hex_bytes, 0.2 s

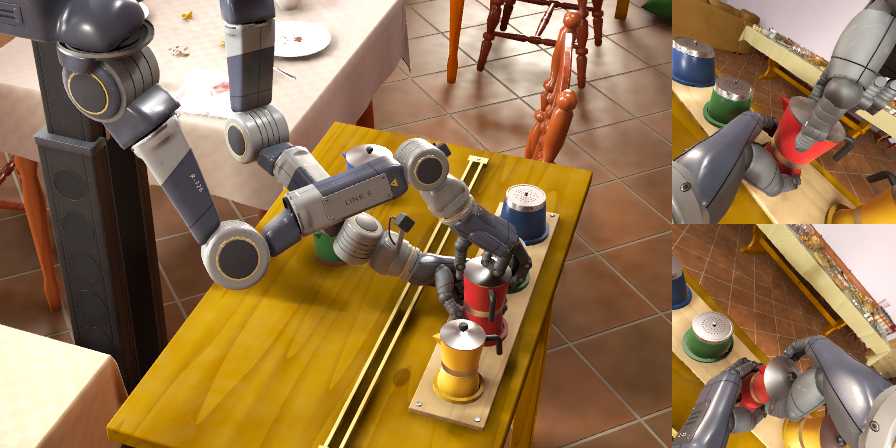R 240 1035 1299, 0 100 0, 99 0 -10, 64, tips 16 6 124, 24 85 125, 6 86 125, -10 43 55, -22 42 51. L 239 1116 1298, 51 48 -71, -81 0 -58, 57, tips 14 -11 124, 24 -80 126, 7 -85 126, -10 -43 56, -22 -42 51. Base. Camera 1159, 0 59 81, 100 0 0

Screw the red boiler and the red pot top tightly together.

8008008008008017C97E68008008008008008008008008008008008008008008008078027EB85D80E7F16247E58958018107A18028017A2803800800800800800800800800800
